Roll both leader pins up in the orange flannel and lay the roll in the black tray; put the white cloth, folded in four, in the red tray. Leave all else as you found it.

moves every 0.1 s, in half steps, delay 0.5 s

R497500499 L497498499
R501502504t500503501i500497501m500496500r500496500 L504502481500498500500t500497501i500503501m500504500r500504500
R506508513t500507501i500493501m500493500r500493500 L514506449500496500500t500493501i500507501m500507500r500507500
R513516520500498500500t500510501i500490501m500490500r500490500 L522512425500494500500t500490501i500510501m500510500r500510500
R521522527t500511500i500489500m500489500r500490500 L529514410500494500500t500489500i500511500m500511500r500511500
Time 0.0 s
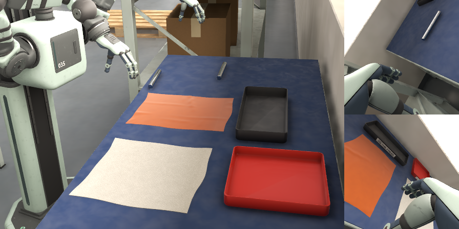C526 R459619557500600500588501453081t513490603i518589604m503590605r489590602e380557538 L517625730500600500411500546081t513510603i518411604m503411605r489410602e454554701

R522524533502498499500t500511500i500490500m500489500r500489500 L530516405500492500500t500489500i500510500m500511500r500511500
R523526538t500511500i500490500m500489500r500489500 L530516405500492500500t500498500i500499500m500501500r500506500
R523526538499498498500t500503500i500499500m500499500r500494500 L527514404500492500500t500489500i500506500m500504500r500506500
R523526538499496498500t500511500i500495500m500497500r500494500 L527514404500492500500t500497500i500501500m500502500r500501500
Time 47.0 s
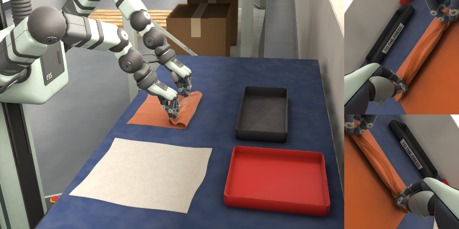C526 R491653551499600500599501488000t514549601i514560605m505539554r492536547e422571515 L503653593500600500408500539000t512452602i512441605m505460557r491464547e442556639

R472476509m500500502 L473476506t500509499m500501502r500500503
R476458507 L474460508
R463454510t500499500 L462454511
R444458517 L442458515
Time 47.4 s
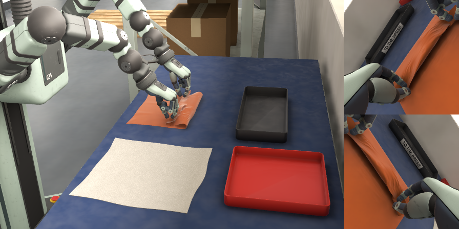C526 R490653551499600500599501488007t513529604i513560605m505536559r492534552e421571515 L502653593499600500408499539009t513473605i513440605m505462560r491466551e441555639

R419472523i500499500 L420472521
R406488530e470474501 L406488525
R416496526499500498500e477480506 L415496524e466482535
R436498519 L435496518500500500500e490494543
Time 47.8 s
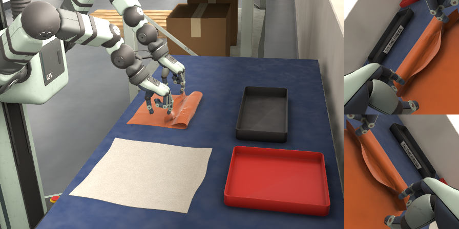C526 R485649552499600500599501488026t513513604i513566605m505536562r492533556e418567514 L497648595500600500408500539025t513486604i513435606m505463562r491466555e436551641

R465500512 L466498511e499500527
Le503502508
hold
hold
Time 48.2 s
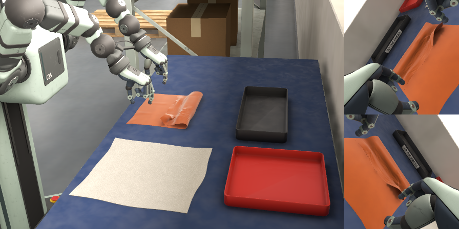C526 R467642558500600500599500488026t513513604i513566606m505536562r492533556e409559515 L478642599500600500408500539025t513487604i513435606m505464563r491466555e422543649

hold
hold
R497496502
R498496504
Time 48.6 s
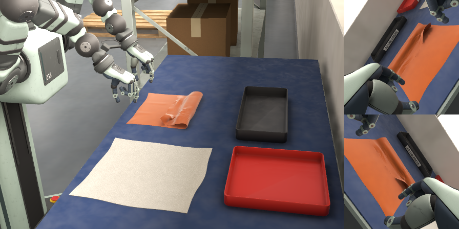C526 R461642560500600500599500488025t513513604i513565606m505536562r492533556e407558516 L472641601500600500408500539025t513487604i513435606m505464563r491466555e422543653

hold
hold
hold
Lt500501500i500499500
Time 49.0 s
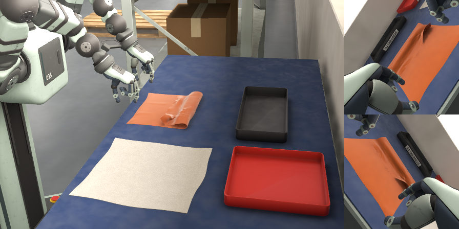C526 R461642560500600500599500488025t513513604i513565606m505536562r492533556e407558516 L472641601500600500408500539025t513487604i513435606m505464563r491466555e422543653

Lt500506501i501493501m500499509r500501505
Lt500514501i503487501m499490527r500498523
Lt500520500i504481499m498465540r498476543
Lt500518498i504483498m499454533r497452541
Lm499461516r498451524
Lm500478502r501469506
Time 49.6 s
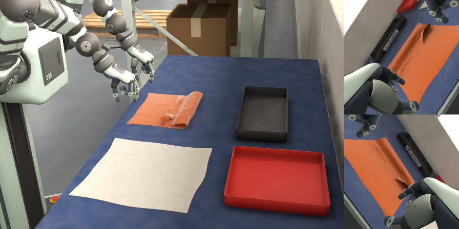C526 R461642560500600500599500488025t513513604i513565606m505536562r492533556e407557516 L472641601500600500408500539026t513487604i513434606m505464563r491466555e422543653

Lm500488499r501486499
Lr500491498
Ri500501500
Rt500497501i500504501m500500505r500500501
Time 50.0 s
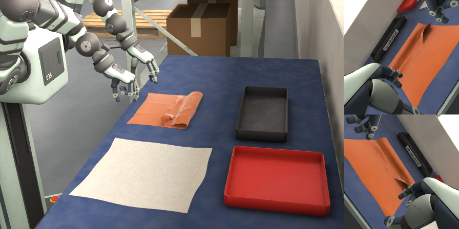C526 R461642560500600500599500488025t513513604i513565606m505536562r492533556e407557516 L472641601500600500408500539079t513509604i517412605m503422606r489427604e422543653

Rt500490501i502512501m499504520r500499513
Rt500482500i504518500m499524537r498512535
Rt500480498i502518497m499544537r498537545
Ri502511498m501543524r497550533
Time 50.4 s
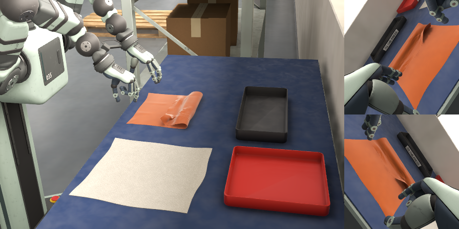C526 R461642560500600500599500488026t513513604i513566606m505536562r492533556e407557516 L472641601500600500408500539081t513510603i518413605m503411605r489411602e422543653

Rm499529506r499545512
Ri502503499m499517500r500525500
Rr501512498
hold
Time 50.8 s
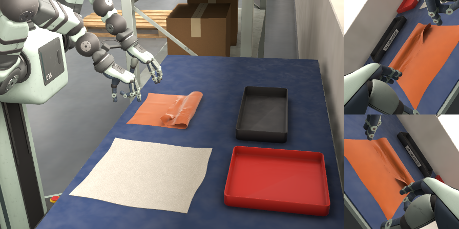C526 R461642560500600500599500488060t513497605i516584606m505555599r490543590e407557516 L472641601500600500408500539081t513510603i518413605m503410605r489410602e422543653

hold
Rr500501500
hold
hold
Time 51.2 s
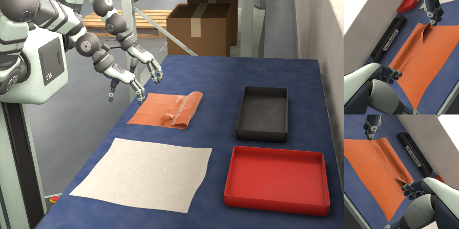C526 R461642560500600500599500488081t513490603i518589604m503588606r489588603e407557516 L472641601500600500408500539081t513510603i518413605m503410605r489410602e422543653

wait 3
R518516495t500504501i500496501r500499500 L518514495t500496501i500501500m500501500r500502500e539516500
R538532489t500509501i500492501m500496499r500496500 L538532489499500498500t500491501i500504500m500504500r500505500e566530494
R544542487t500512501i500490501m500493500r500492500 L545544489t500489501i500507500m500507500r500508500e565532482
R537544490t500513501i500489500m500490500r500490500 L535546491t500488500i500507499m500510500r500510500e552530477
R514542495t500507500i500495500m500489500r500490500 L512542497t500495500i500506499m500511500r500511500
R493534500t500505500i500495500m500490500r500495500 L492534503t500495500i500501499m500510500r500506500
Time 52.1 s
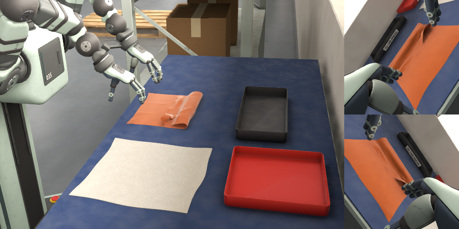C526 R462643560500600500599500488081t513490603i518588604m503589606r490590602e408558516 L473642601500600500408500539081t513510603i517413605m503411605r489411602e425545653

R489518502i500497500m500495500r500496500 L488518503i500503500m500505500r500505500
Rt500503500i500498500m501500500r500496500 L494506502t500496500i500501500m500499500
Rt500501500i500499500m500498500 Lt500492500i500504500m500500499
Ri500499500m500498500 Lt499500500m500502500
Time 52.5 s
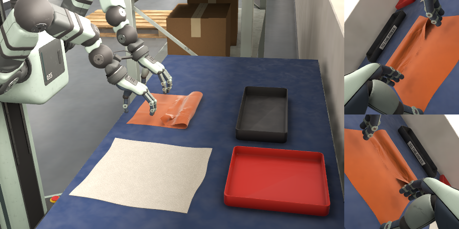C526 R470653557500600500599500488061t513504605i518576605m503579605r490579602e416565515 L481653599500600500408500539062t513497604i517423605m503421605r489422602e436551649

R498500501 Lt500497500
Lt500503500
R498500501
R498504501 L498502501t500503500
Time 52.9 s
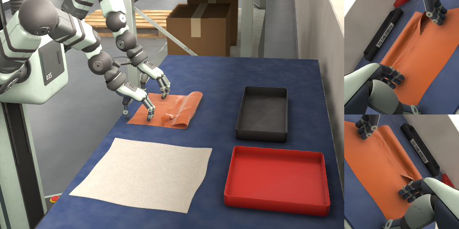C526 R469655558500600499599500488055t513506604i518573605m504575605r490575602e417566516 L480655599500600500408501539056t513494604i517425605m504425605r489426602e438552648

R498506501 L498506501
R498508501 L500508500
Rt500499500 L498510501
R497508499
hold
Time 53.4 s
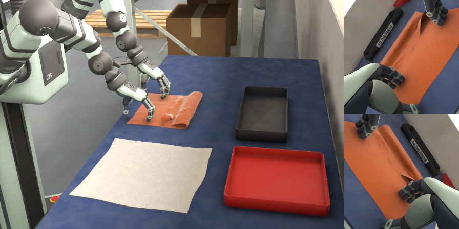C526 R469656558500600500599500488054t513507604i518573605m503573605r490574602e418566516 L480655599500600500408501539053t513493604i517427605m504427605r489427602e438552647

Lm500499501
Lm500498501
Rt499499501m500501501
Lt500499500
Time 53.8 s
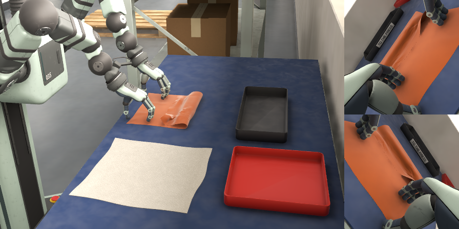C526 R469656558501600500599499488054t513506604i518572605m503572605r490574602e418566516 L480656599501600499408501539054t512494604i517427605m503428605r489427602e438552647

Rt500504500i500496500m500497500r500497500 L498508501t500496500i500504500m500503500r500504500
R497508499500500500500t500503500i500495500m500495500r500495500 Lt500494500i500505500m500505500r500505500
R499508498i500495500 Li500505500r500505500
R500508500t500504500i500495500r500495500 L498506501t500494500i500505500r500505500
R502506499i500495500m500495500r500495500 L500506500i500505500m500505500r500505500
R502506499t500504500i500495500m500495500r500495500 L503506501t500494500i500505500r500505500
R503506498t500505500i500495500m500495500r500495500 L503506501i501505500m500505500r500505500
R503506498i500495500m500495500r500495500 L503506501i500505500m500505500r500505500
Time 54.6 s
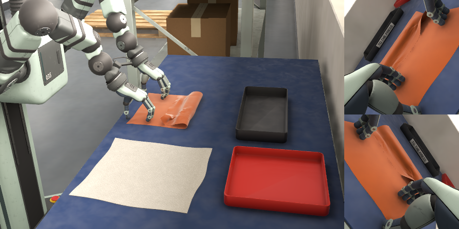C526 R469656558501600500599499488051t513506605i518568605m503571605r490569602e418566516 L480656599501600499408501539052t512494604i517430605m503430605r489431602e438552647

R503506498i500495500m500495500r500495500 L503508501t500494500i500505500r500504500
R503506498t500505500i500495500m500495500r500495500 L504508499i500505500m500504500r500504500
R505508497t500505500i500495500m500495500r500495500 L506506501i500505500m500504500r500504500
R505508497t500506500i500494500m500495500r500495500 L506508501i500505500m500504500r500504500
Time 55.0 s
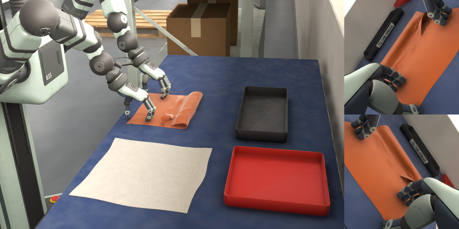C526 R470656558501600500599499488048t513506605i518565605m503568605r490564602e418566516 L481656598501600499408501539046t512492604i517434605m503433605r489436602e439552647

R504508495t500506500i500495500m500495500r500495500 L506508501t500494500i500505500m500504500r500504500
R504508495t500506500i500494500m500495500r500494500 L506508501i500505500m500504500r500504500
R504508495t500507500i500494500m500495500r500494500 L506508501i500505500m500504500r500504500
R504510495i500494500m500495500r500494500 L506508501t500493500i500505500m500504500r500504500
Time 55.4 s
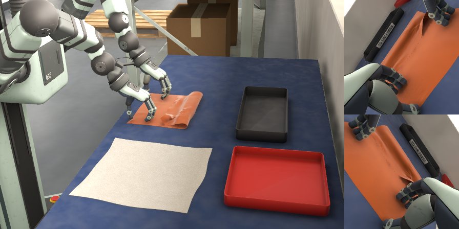C526 R471656557501600500599499488042t512507605i518560605m503563605r490558602e418567516 L482656598501600499408501539041t512491604i517438605m503437605r489441602e439553647

R502510496t500507500i500494500m500495500r500494500 L504508502i500505500m500504501r500504500
R502508496t500507500i499494500m500495500r500494500 L504508502t501492500i500505500m500504501r500504500
R504510495t500508500i499493500m500495500r500494500 L506508501i500506500m500505500r500504500
R504510495t500508500i499493500m500495500r500494500 L506508501t501492500i500506500m500505500r500504500
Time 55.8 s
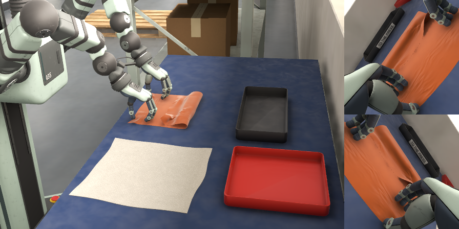C526 R473656557501600500599499488034t512509605i518555606m503557605r490552602e418567515 L484656598501600499408501539035t512490605i518443605m503442605r489446602e440553647

R501508494t500509500i500493499m500495500r500494499 L506508501t500491500i500506500m500505500r500505500
R503508493t500510500i500492498m500495500 L506508501t500491500i500507500m500505500r500505500
Rt500511499m500495500 L504508502t500490499i500507499m500505500r500505500
Rt499513499m500495500 Lt500489499i500508498m500505500r500505500
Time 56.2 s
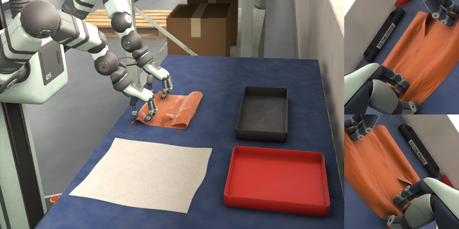C526 R474656557501600500599499488023t512514605i518549606m503551605r490545603e419568515 L485655597501600499408501539027t512487605i518448606m503447605r489451602e440554647

Rt499515499m500494500 Lt500488499i499507498m500505500r500505500
R505508497t499511499i500501501m500496500 Lm500506500r500503500
Rt500521495i499495498m501497498 Lt500489499m500506499
R502510496t501532490i498489495m501494497 Lt500491499m500500499
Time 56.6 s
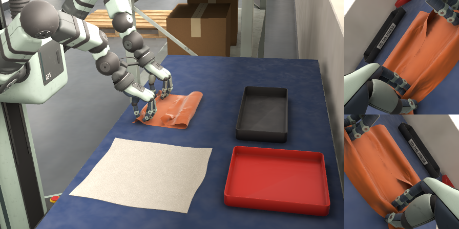C526 R475656556500600500599500488013t514516606i518539604m503544605r490538602e419568515 L486655597501600499408501539016t513483606i518455606m503454605r489457602e441554647

Rt502539486i498487493m501492496 Lt500492499
L498508504t500495499m500502500
R502504499m500496498 L499506503t501486495i499507497m500506498
L499504503t502477490i498512494m501509496
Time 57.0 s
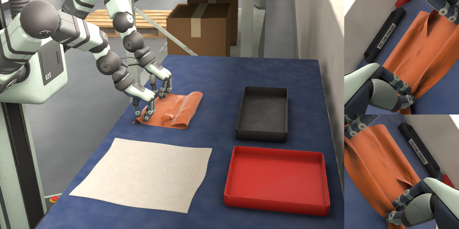C526 R475655556500600500599500488010t514517607i518539604m503539606r490538602e419568515 L486655597501600499408501539002t512474605i518461604m503458606r489462602e441554647

R502502499 Lt503471487i498515492m501510495
L499502503m501508496
L499502503i497514493m500509496
hold
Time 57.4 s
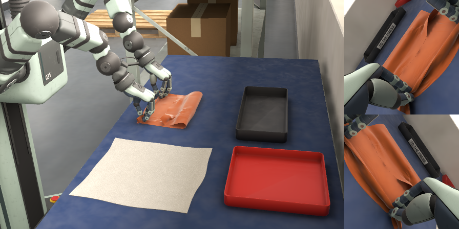C526 R475656556500600500599500488000t513527605i518537604m504535603r490538602e419568515 L486655597501600499408501539000t513472605i518460605m503458606r489462602e441554647

hold
Li498515492
R500496500 L499498503
R505478497 L506480501
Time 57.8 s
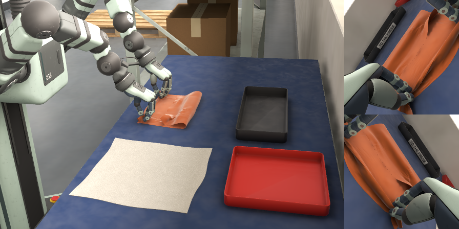C526 R475656556500600500599500488000t513528605i518537604m505536604r490538602e419568515 L486655597500600499408501539000t512471605i518460605m503460605r489462602e441554647

R512458497 L513458498
R518448495 L520446494
R524446493 L526446492
R537448490 L538450489
R549454486 L550454485
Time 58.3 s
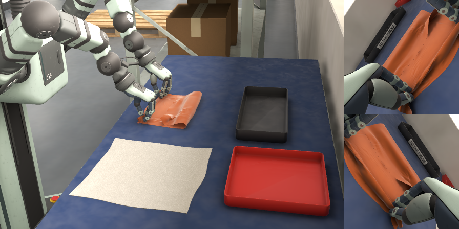C526 R476655556500600500599500488000t513528605i518537604m505536604r490538602e418567515 L487655597500600500408500539000t513471605i518460605m502462605r489462602e440553648

R555462485 L558464482
R558472482 L561474483
R563486482 L563486482
R565498482 L564500481
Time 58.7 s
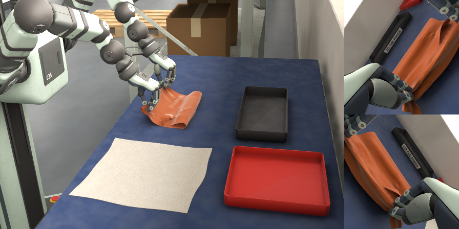C526 R480645555500600500599500488000t513528605i518537604m505536604r490538602e415564515 L491645596500600500408501539000t512470605i518460605m503463605r489462602e437551649

R563512482 L566514480
R561524483 L563524482499500498500
R555534485e542542512 L556534483
R549540486 L550540485
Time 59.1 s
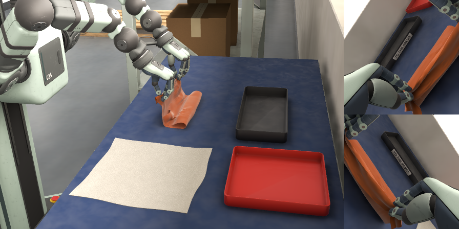C526 R493637550500600500599500488000t513528605i518537604m505536604r490538602e417564518 L505637592500600500408500539000t512470605i518460605m503463605r489462602e440554646

R540542487 L541542486
R532542490 L532542490
R524538493 L525540495
R518534495 L520534494
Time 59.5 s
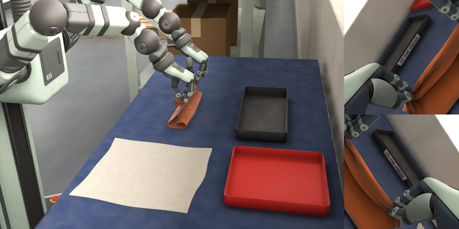C526 R508640546500600500599500488000t513528605i518537604m505536604r490538602e425571521 L520641587500600500408500539000t512470605i518460605m503463605r489462602e449563639

R509520499 L509518496
hold
hold
hold
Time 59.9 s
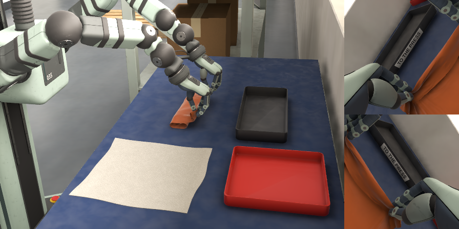C526 R516649544500600500599500488000t513528605i518537604m505536604r490538602e430577523 L528649585500600500408500539000t512470605i518460605m503463605r489462602e454570635

hold
hold
R500500500 L498500501
R499498498
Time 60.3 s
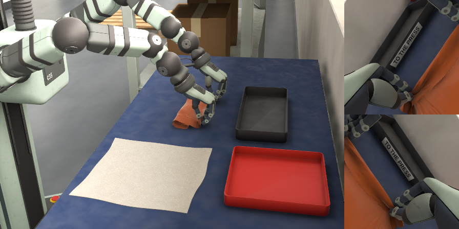C526 R519654543500600500599500488000t513528605i518537604m505536604r490538602e432580524 L531654584501600500408501539000t512470605i518460605m503463605r489462602e457574634

hold
hold
hold
R498498501499500496500t502525490i498491495m499498498r499503501 L498498501499500496500t503477490i498512494m501503497r500498500
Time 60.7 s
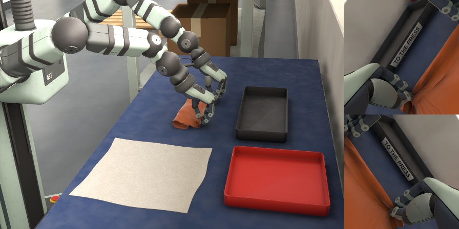C526 R519654543500600500599500487000t513528605i518537604m505536604r490538602e432580524 L531654584501600500408501539000t512470605i518460605m503463605r489462602e457574634

R498498501499500491500t501511495i500504500m498507500r499507500 L498498501497500492500t501491496i500499499m500493500r500493500
R498498501498500489500t500496499i500517502m498518502r499515501 L498496501498500489500t500506499i500486500m500481502r499485501
R498498501498500489500t500491500i499519502m499520502r500515500 L500496500498500489500t500511500i500483500m501484501r500485500
R500498500499500491500t500487501i499518500m499516500 L500498500499500491500t500515501i499483500m501488500
R502496499497500492500t500492501i499509500m500508500r501508500 L500498500497500492500t500509500i499491500m501493499r501492499
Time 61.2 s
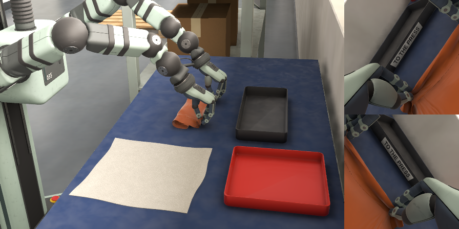C526 R519654543500600500599500488000t513528605i518537604m505536604r490538602e432580524 L531654584501600499408501539000t512470605i518460605m503463605r489462602e457574634

R506496498497500492500t500497500i500503500 L506496498497500492500t500503500i499497500
R517496496498500489500 L514496495498500489500r500496500
R524498493497500488500 L520498494498500487500
R526498492497500488500 L524498493497500485500i500501500
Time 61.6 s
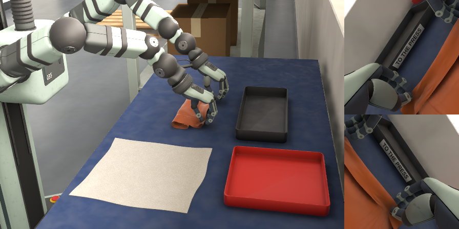C526 R519654543507600498599493488011t513527604i518550605m504551606r489551602e431580522 L532653584508600498408508539011t512472604i518449605m502448606r489449603e456573634

R526496492498500487500 L526496492495500486500
R529496493497500485500 L526494492495500486500
R528496491495500486500 L524492493495500486500
R526490492495500486500 L523490494495500486500
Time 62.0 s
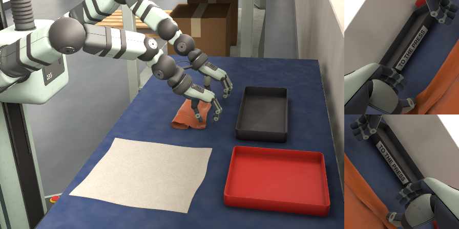C526 R522653542515599496598485488026t513520604i518559606m504559605r490558603e432581522 L534653583516599496409516539027t512480604i517441605m503442605r490441602e456574634

R518480498498500489500 L514480495
R509470499 L506470498501500497500
R502464499 L500464500
R500464500 L498466501
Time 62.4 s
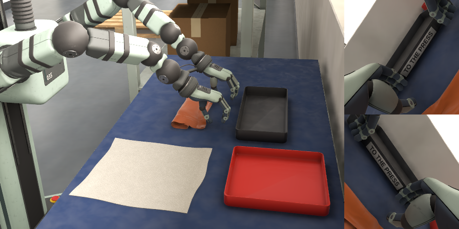C526 R528653540524597494596476488026t513520604i518559606m504559605r490558603e433583522 L540652581525597494411525538026t512480604i517441605m503441605r489441602e458577633

R500468500 L498472501
R500478500 L500478500
R498488501 L500488500
hold
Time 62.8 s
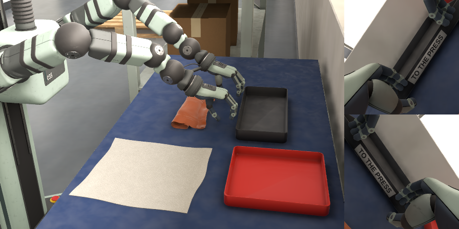C526 R533649539530595492594469489026t513520604i518559606m504559605r490558603e434583523 L544649580530595492413531538026t512480604i517442605m503441605r489441602e458577632

hold
hold
R470496513503498505500t500497500i500503500m500503500r500504500e490496485 L468496507499504506500t500504500i500495500m500495500r500496500
R440494529508494509500t500493500i500507500m500507500r500507500 L436494512498508511500t500508500i500492500m500492500r500492500
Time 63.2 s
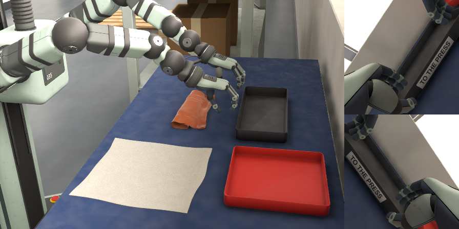C526 R534642538530595492594469489026t513520604i518559606m504559605r490558603e432580524 L545642580531595492413531538026t512480604i517442605m503441605r489441602e456574632

R419490538510492510500t500490500i500510500m500510500r500510500 L414488515496510515500t500511500i500489500m500489500r500489500
R409490545512492514500t500489500i500511500m500511500r500511500 L404490519496510519500t500512500i500489500m500489500r500489500e477456552
R409492547513492515500t500488500i500511500m500511500r500511500 L401492521496510519500t500512500i500489500m500489500r500489500e475460553
R410496546513490515500t500488500i500511500m500511500r500511499 L403494520496510519500t500512500i500489500m500489500r500489500e473464550
R409494545513490515500t500490500i500510500m500510500r500510499 L402492516497512521500t500509500i500491500m500491500r500491500
